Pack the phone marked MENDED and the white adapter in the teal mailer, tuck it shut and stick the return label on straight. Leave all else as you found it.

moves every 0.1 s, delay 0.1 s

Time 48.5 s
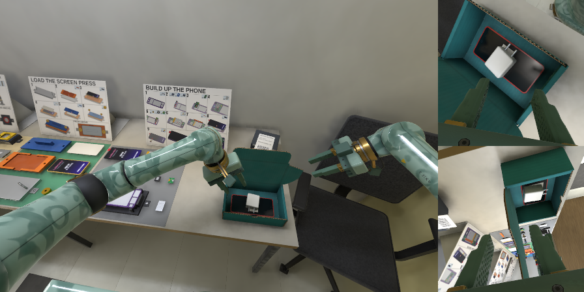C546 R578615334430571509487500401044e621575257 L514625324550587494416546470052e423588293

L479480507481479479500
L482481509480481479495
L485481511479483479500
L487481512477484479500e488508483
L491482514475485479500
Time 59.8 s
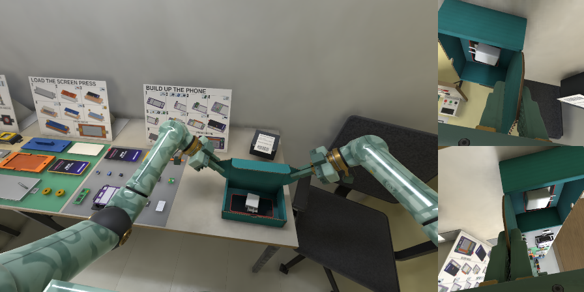C546 R566627336430571509487500401003e614583259 L506628342570571491513500599013e440601282

L500500500500500500497
L500500500
L500499500500500500497
hold
L500500499500500500497
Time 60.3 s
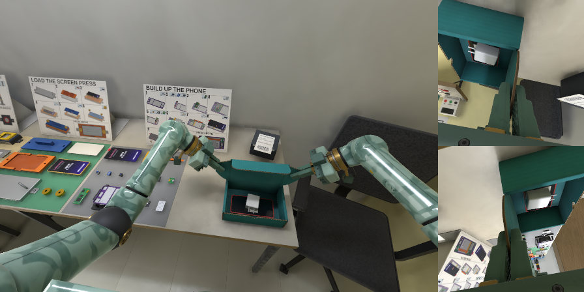C546 R566627336430571509487500401003e614583259 L506627342570571490513500599005e440601282

L500500499
hold
hold
L500500500e494499502
L500499500500500500508e483495506
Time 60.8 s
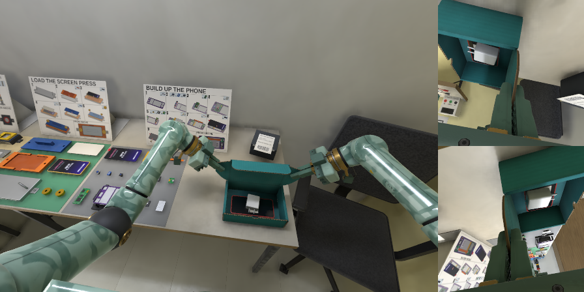C546 R566627336430571509487500401003e614583259 L506627342570571491513500599002e439601283

Le475490510
Le473486511
Le475484512
L500499499e477483513
R499500500500501500500 L500499499500499500500e479484511
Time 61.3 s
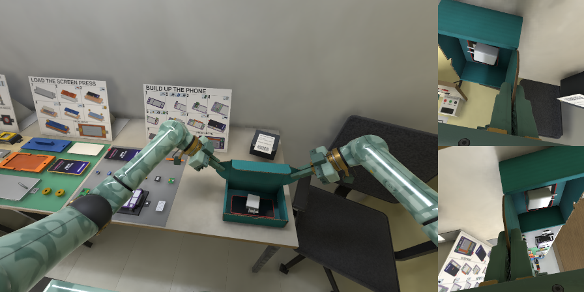C546 R566627336430571509487500401003e614582259 L506627342570571491513500599003e426594288

R499500499500505500500 L500499498500495500500e484492503
R499500497500511500500 L500500497500490500500
R499500495500518500500 L500500495500483500500
R498500494500524501500 L500500494500476500500
R497500494499527501500 L501501493500473500500
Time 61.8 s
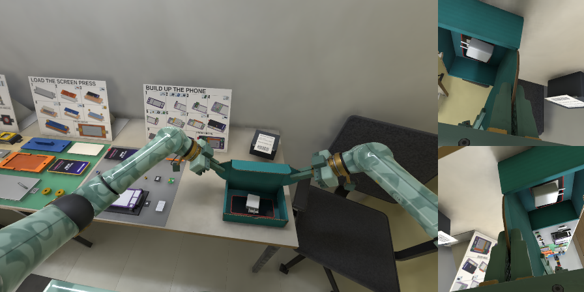C546 R566627334435571527462501407003e619584249 L506627341570571509488499599003e418595284

R497500494499527501500 L502501494499473500500
R496501494499527500500 L503501494499473500500e503517477
R496501494499527500500e501508479 L503501494500472500500e512521475
R495501494500527501500 L504501495500472500500e519522475
R494501495500527501500 L504501496499473500500e526521476
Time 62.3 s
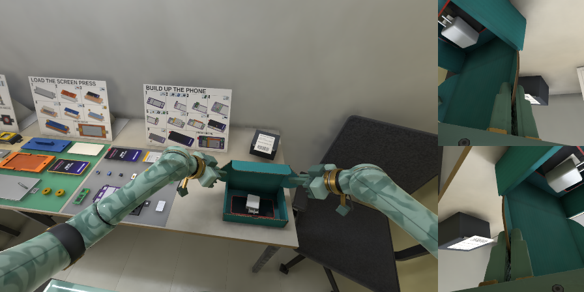C546 R564627331457571556421501438003e621587237 L507627337557571543441499580003e421604271

R493501497499526501500 L505501497499473499500
R493501498499527501500 L505501497499472499500
R493501498500527501500 L506501497500472499500
R493501499500527501500 L506501498500472499500
R493501499500527501500 L506501498500472499500
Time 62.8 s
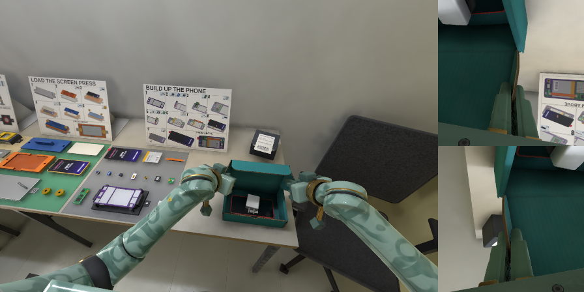C546 R561627330490571570401501485003e606602233 L510627336529570565409500541003e441613257

R492502499502526501500 L505502497501473499500
R492504496507525501500 L504503494506475498500e530501481
R493505493512521500500 L503505491511479497500e513501485
R496508489519512499500 L500508489518487496500e491503485
R498510487524504497500 L498510487524495496500
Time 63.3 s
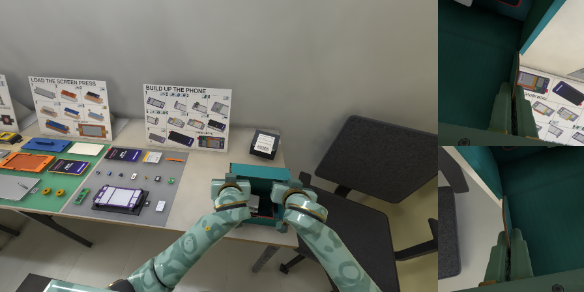C546 R558628327520556581403498525003e587612225 L512629332502556583400502501003e453615248

R499513485526501496500 L497512486527499497500
R499514485526500496500e504498474 L497513486527500497500
R499515487524500496500e500499482 L497514488525500497500
R499514490520500496500e495501491 L498512491521500497500
R499509494512500498500 L499507495512500498500
